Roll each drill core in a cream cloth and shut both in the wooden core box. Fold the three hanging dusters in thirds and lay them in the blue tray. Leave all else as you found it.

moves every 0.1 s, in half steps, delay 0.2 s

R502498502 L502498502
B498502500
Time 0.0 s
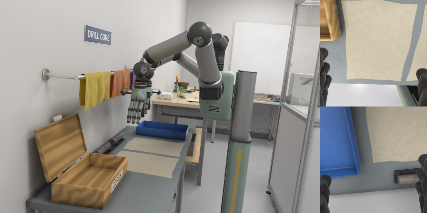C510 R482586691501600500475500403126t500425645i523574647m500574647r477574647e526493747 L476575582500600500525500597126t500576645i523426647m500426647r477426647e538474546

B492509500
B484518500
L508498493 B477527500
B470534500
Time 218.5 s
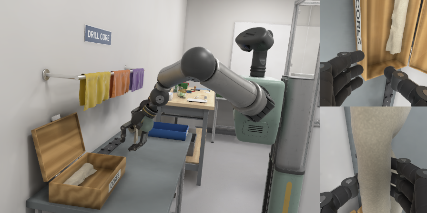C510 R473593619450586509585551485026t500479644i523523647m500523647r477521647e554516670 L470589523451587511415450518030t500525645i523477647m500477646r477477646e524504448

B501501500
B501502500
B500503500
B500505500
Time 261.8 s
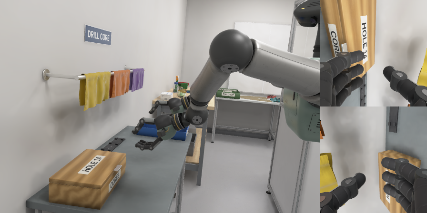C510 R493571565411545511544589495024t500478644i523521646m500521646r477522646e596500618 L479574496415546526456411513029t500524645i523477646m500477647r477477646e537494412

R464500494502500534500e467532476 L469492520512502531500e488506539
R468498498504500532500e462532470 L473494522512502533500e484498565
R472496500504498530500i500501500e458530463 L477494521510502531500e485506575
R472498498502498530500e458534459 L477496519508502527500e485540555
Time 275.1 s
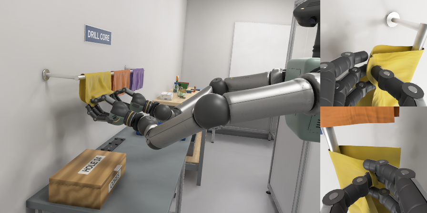C510 R449549564404475513475597503000t500494644i523495644m500508649r477496643e575533594 L435548512408474528525404493000t500505644i523483646m500489649r477500645e534534430

Lt500505500m500496501r500498500
Lt500499500r500502500
Lt500496499i500502500m500499501r500501500
Lt500491497i500505498m500502499r500503499
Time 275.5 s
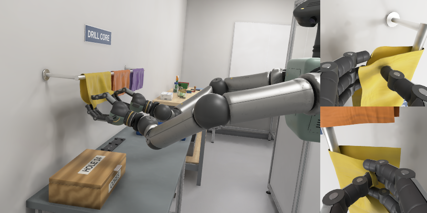C510 R449549564404475513475597503000t500494644i523495644m500508649r477496643e575533594 L435548512408474528525403493019t500520645i523485647m500484646r477482647e534534430

Lt500499500i500499500m500501500r500501500
hold
hold
hold
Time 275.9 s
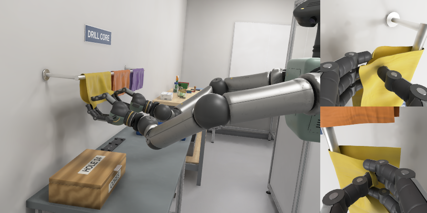C510 R449549564404475513475597503000t500494644i523495644m500508649r477496643e575533594 L435548512408474528525404493013t500515644i523487646m500485646r477484646e534534430

hold
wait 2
R506498498 L506500498
R510498497 L510502497
R514498497 L512502495
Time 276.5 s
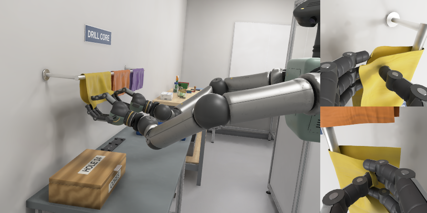C510 R449549564404475513475597503000t500494644i523495644m500508649r477496643e575533594 L435548512408474528525403493015t500517645i523484647m500484646r477484647e534534430

R514496497 L514500495
R512496499 L512502495
R508498498 L508502497
R506498498 L506500496
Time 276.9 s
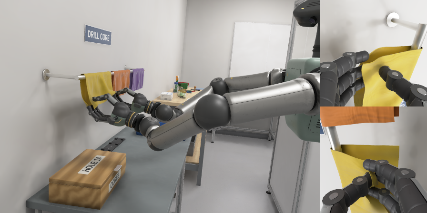C510 R451549563404475513475597503000t500494644i523495644m500508649r477496643e576533595 L437549512408474528525403493015t500517645i523484647m500484646r477484647e534535429

hold
hold
hold
hold
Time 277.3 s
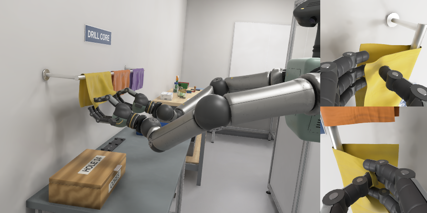C510 R451549563404475513475597503000t500494644i523495644m500508649r477496643e576532596 L438550511408474528525403493015t500517645i523484647m500484646r477484647e534535428

hold
hold
hold
hold
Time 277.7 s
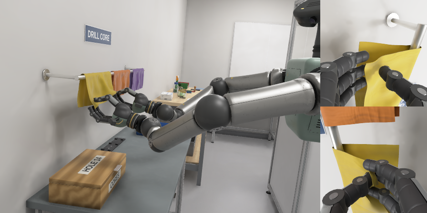C510 R451549563404475513475597503000t500494644i523495644m500508649r477496643e576532595 L438550511408474528525403493015t500517645i523484647m500484646r477484647e534535428

hold
hold
hold
hold
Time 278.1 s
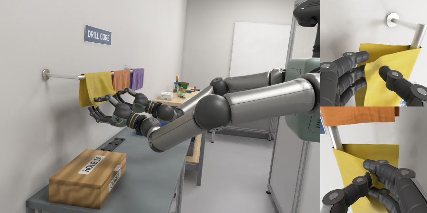C510 R451549563404475513475597503000t500494644i523495644m500508649r477496643e576532595 L438550511408474528525404493015t500517645i523484647m500484646r477484647e534535428

hold
hold
hold
hold
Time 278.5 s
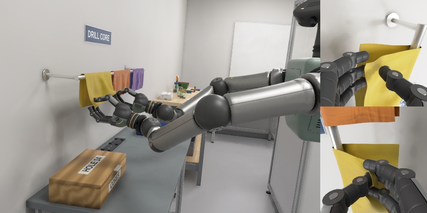C510 R451549563404475513475597503000t500494644i523495644m500508649r477496643e576532595 L438550511408474528525403493015t500517645i523484647m500484646r477484647e534535428

hold
L502496500t500499500i500502500m500501500r500502500
L500494502t500495500i500505500m500504500r500505500
hold
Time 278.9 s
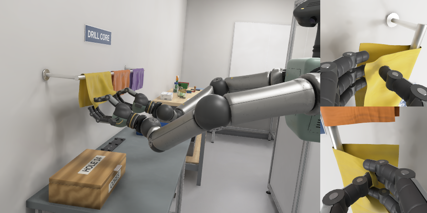C510 R451549563404475513475597503000t500494644i523495644m500508649r477496643e576532595 L438550511408474528525403493015t500517645i523484647m500484646r477484647e534535428

L502494500i500505500m500504500r500505500
Lt500495500i500505500m500504500r500505500
Lt500495500i500505500m500504500r500505500
Li500505500m500505500r500505500
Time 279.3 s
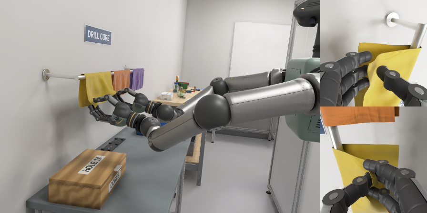C510 R451549563404475513475597503000t500494644i523495644m500508649r477496643e576532595 L438549512408474528525404493007t500513645i523489647m500488646r477488647e534535429

Lt500495500i500506500m500505500r500505500
Lt500495500i500506500m500505500r500505500
Li500506500m500506500r500505500
Lt500493499m500507499r500505499
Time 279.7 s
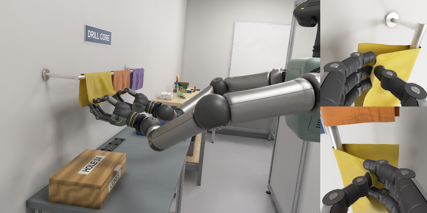C510 R451549563404475513475597503000t500494644i523495644m500508649r477496643e576532595 L438549512408474528525404493000t500509645i523494647m500492647r477494647e534534429

Lt500495498i500502499m500505498r500502499
Lt500489495i500504498m500508496r500504498
Lt500485492i500506497m500511495r500506497
Lt500484492i500506497m500512495
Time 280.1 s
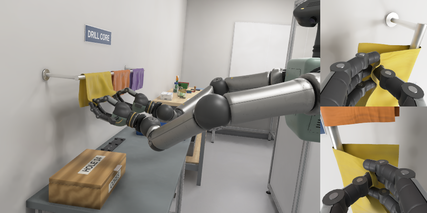C510 R451549563404475513475597503000t500494644i523495644m500508649r477496643e576532595 L438549512408474528525404493000t500508647i523500647m500492649r477499646e534534429

hold
hold
hold
hold
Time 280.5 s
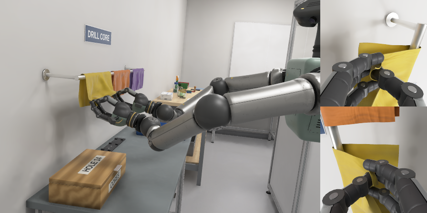C510 R451549563404475513475597503000t500494644i523495644m500508649r477496643e576532595 L438549511408474528525404493000t500506645i523506644m500491648r477504644e534534429

hold
hold
R506496498499500490500 L508494498499500490500e497482488
R512494497497500480500 L514492497495500480500
R516488497497500478500 L518488495493500478500
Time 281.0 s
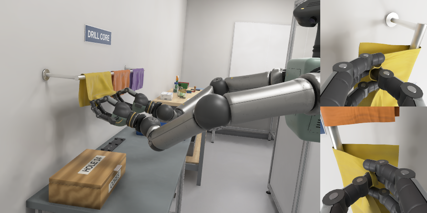C510 R451549563404476513476597503000t500494644i523495644m500508649r477496643e576532595 L438549512407475528524403493000t500505645i523506643m500490648r477505644e534534429

R516492495497500476500 L520492497493500478500
R514492495497500476500 L516492497492500475500
R512492497497500476500 L514492497492500475500
R512492497498500474500 L516490497493500476500
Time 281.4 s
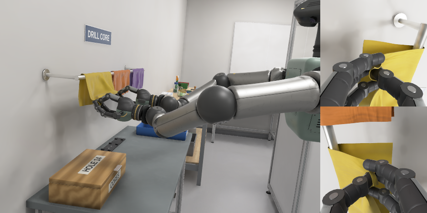C510 R454548562401493514493600501000t500494644i523495643m500508649r477496643e580527603 L441548511405492529508400498000t500505645i523506643m500490648r477505644e534528420

R514490497496500474500 L518492497494502474500
R514490497496500474500e507488510 L518490497492502473500
R514492497498500474500e504492506 L518492497492500473500
R516492495498500472500 L520494497492500471500
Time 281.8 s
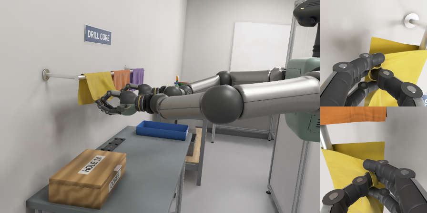C510 R456547562402512514512599498000t500494644i523495643m500508649r477496643e584524608 L444547510405512529489401503000t500505645i523506643m500490648r477505644e535526412

R518498497496502470500t500511495 L518496495492500471500
R520498495496502470500 L520498495492500471500
R522500493496502470500 L524500493490498471500
R524498493496502470500 L524498493490498471500
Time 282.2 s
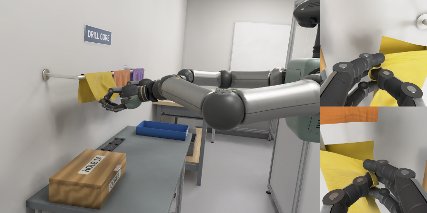C510 R459546561406532514531595495000t500495644i523494643m500508650r477496643e584523609 L448546510409532528469405508000t500505645i523506643m500490648r477505644e536530411

R524498495496502470500 L524500493490498469500
R524498495496502470500 L524498495490498469500
R524500495496502468500 L524498495490498469500
R524500493496502468500 L524500495490498471500e489456551
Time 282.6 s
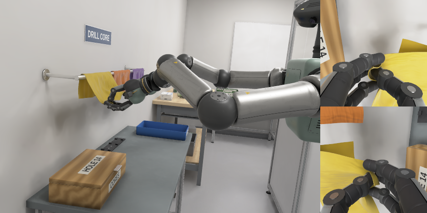C510 R464547560416552513551586491000t500495644i523494643m500509650r477496643e580522604 L453547508418552524449415513000t500505645i523506643m500490649r477505644e535532419

R525498492496502470500e472460462 L526500498490498471500e488436539
R524498493496502470500e476448464 L526498496490500471500e490410525
R526498496496502470500e480444465 L526498494492498469500e497396518
R531498492496502472500e484444467 L529496492492498471500e503398516
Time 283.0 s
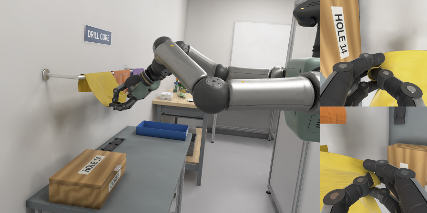C510 R469547558429570512569572488000t500495644i523494643m500509650r477496643e574516597 L458548508431570520433428518000t500504645i523506643m500490649r477505644e532523429

R535502490496502474500e493436476 L533498490492498473500e507416518
R541502490497502478500e501432484 L541500488493498478500e509430511
R547502491497502480500e507440490 L547504487495498480500e510442503
R551504487495502482500e508448493 L551504485495498482500e510452501
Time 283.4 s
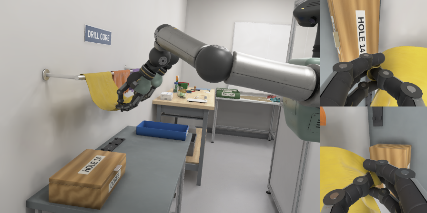C510 R476548557445583510582556485000t500495644i523494643m500509650r477496643e572503592 L464548506446583514419445520000t500504645i523506643m500490649r477505644e532502431

R551504487495502482500e508454493 L551502487495498482500e512456503
R549504489497502482500e507462490 L549504489495498482500e512464503
R549504489497502482500e507466490 L549504489495500482500e510470503
R549506489497502482500e507470490 L547504487495500482500e510472503
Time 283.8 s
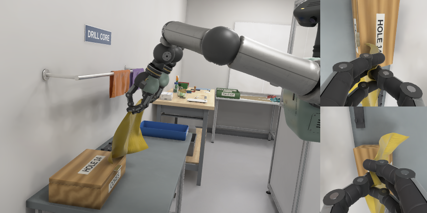C510 R486549554457590509588544482000t500495644i523494643m500510650r477496643e575491591 L475549503458590511412456520000t500504645i523506643m500490649r477505644e535491430

R547504489497502484500e507474490 L545504487497498484500e508476502
R545504487497502484500e505476490 L547504489497498484500e508478504
R543504489497500484500e505478490 L545504489495498486500e508480506
R528502494497500490500e500488492 L528500494497500490500
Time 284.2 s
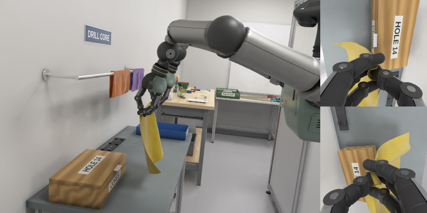C510 R496551552469595507592532480000t500495644i523494643m500510650r477496643e577484590 L485551500469595508407468521000t500504645i523506643m500489649r477505644e537484429

hold
R502498500
hold
hold
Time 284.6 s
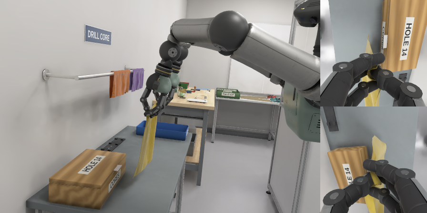C510 R501551550474596506594526479000t500495644i523494643m500510650r477496643e578481590 L489551499475597506406474521000t500504645i523506643m500489649r477505644e538481430

L504498498
hold
hold
hold
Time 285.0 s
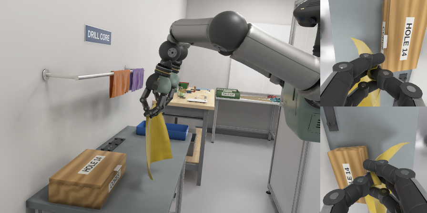C510 R501551550474597506594526479000t500495644i523494643m500510650r477496643e578481590 L489551499475597506406474521000t500504645i523506643m500489649r477505644e538481430

hold
hold
hold
hold
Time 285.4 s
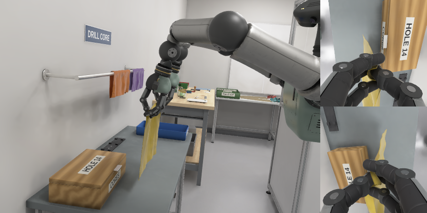C510 R501551550474597506594526479000t500495644i523494643m500510650r477496643e578481590 L489551499475597506406474521000t500504645i523506643m500489649r477505644e538481430

hold
hold
hold
hold
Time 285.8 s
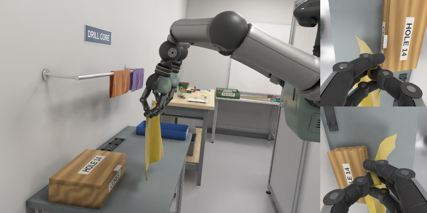C510 R501551550474597506594526479000t500495644i523494643m500510650r477496643e578481590 L489551499475597506406474521000t500504645i523506643m500489649r477505644e538481430

hold
hold
hold
hold
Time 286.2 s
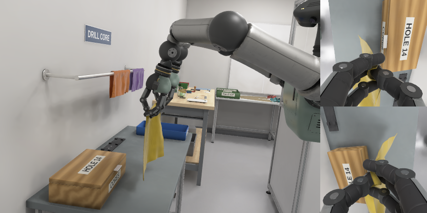C510 R501551550474597506594526479000t500495644i523494643m500510650r477496643e578481590 L489551499475597506406474521000t500504645i523506643m500489649r477505644e538481430

hold
hold
hold
hold
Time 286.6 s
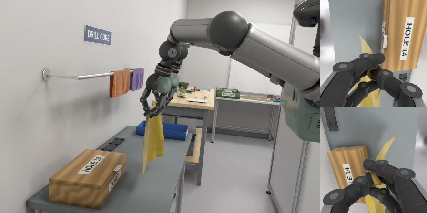C510 R501551550474597506594526479000t500495644i523494643m500510650r477496643e578481590 L489551499475597506406474521000t500504645i523506643m500489649r477505644e538481430

hold
hold
hold
hold
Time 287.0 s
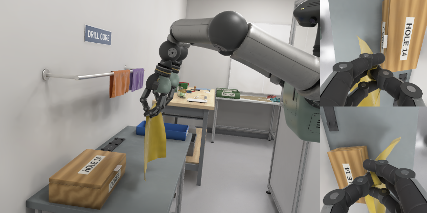C510 R501551550474597506594526479000t500495644i523494643m500510650r477496643e578481590 L489551499475597506406474521000t500504645i523506643m500489649r477505644e538481430

hold
hold
hold
hold
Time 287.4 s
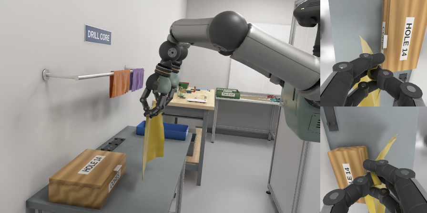C510 R501551550474597506594526479000t500495644i523494643m500510650r477496643e578481590 L489551499475597506406474521000t500504645i523506643m500489649r477505644e538481430

hold
hold
hold
hold
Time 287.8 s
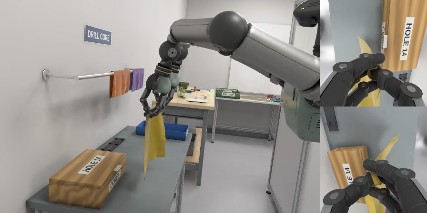C510 R501551550474597506594526479000t500495644i523494643m500510650r477496643e578481590 L489551499475597506406474521000t500504645i523506643m500489649r477505644e538481430

hold
hold
hold
hold
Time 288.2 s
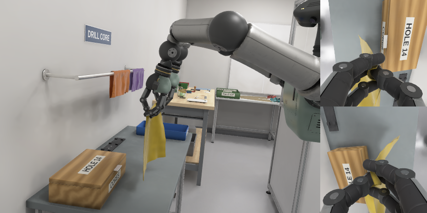C510 R501551550474597506594526479000t500495644i523494643m500510650r477496643e578481590 L489551499475597506406474521000t500504645i523506643m500489649r477505644e538481430

hold
hold
hold
hold
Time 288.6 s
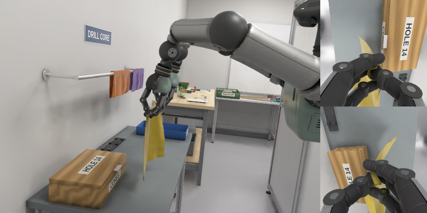C510 R501551550474597506594526479000t500495644i523494643m500510650r477496643e578481590 L489551499475597506406474521000t500504645i523506643m500489649r477505644e538481430

hold
hold
hold
hold
hold
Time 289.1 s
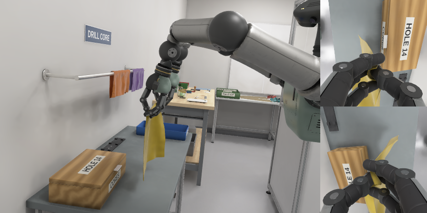C510 R501551550474597506594526479000t500495644i523494643m500510650r477496643e578481590 L489551499475597506406474521000t500504645i523506643m500489649r477505644e538481430

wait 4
B501498499
B505494496
B509489491
B514483487
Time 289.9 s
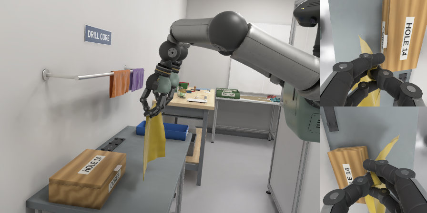C510 R501551551474596506594526479000t500495644i523494643m500510650r477496643e578481590 L489551500475597506406474521000t500504645i523506643m500489649r477505644e538481430

B519477483
R502500506500500500500 B524471479
B527467475
R504498502 B530462472
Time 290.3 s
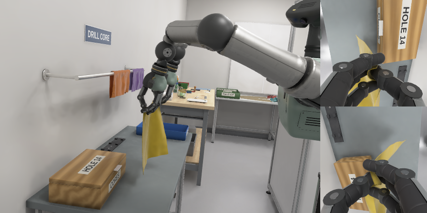C510 R499551567475596507593526475000t500495644i523494643m500510650r477496643e578481601 L485551516475597507407474525000t500504645i523506643m500489649r477505644e532481443

B533458469
B536455467
B539451464
B540448462
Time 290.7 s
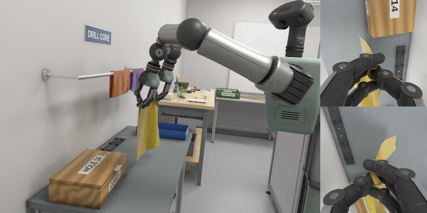C510 R498551600476596510591526467000t500495644i523494643m500510650r477496643e579481625 L480551551476597509409474533000t500504645i523506643m500489649r477505644e521481471

B542446460
B543445459
B544444458
B544443458
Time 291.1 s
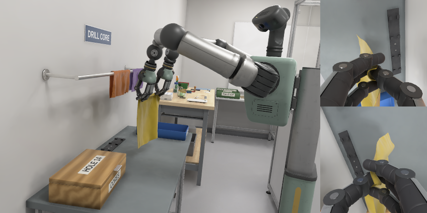C510 R501552644477597512586526456000t500495644i523494643m500510650r477496643e585481659 L477551598477597512414474544000t500504645i523506643m500489649r477505644e509481513

B544444459
B543445460
B542446461
B540449462
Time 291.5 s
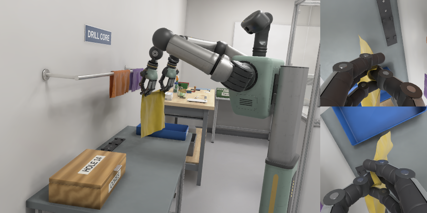C510 R510551691479597515580526446000t500495644i523494643m500510650r477496643e595481694 L480551647479597515420474554000t500504645i523506643m500489649r477505644e501481559

B538452464
B535456467
B532459470
B529463473
